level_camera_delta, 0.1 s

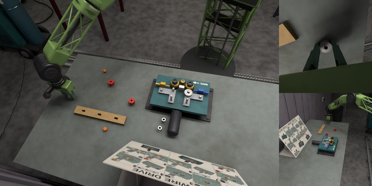R -434 795 503, 0 100 0, -93 0 37, 34. Base. Camera 1648, -8 84 54, 100 10 0

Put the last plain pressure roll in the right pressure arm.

R501493500500500500489 B500500500
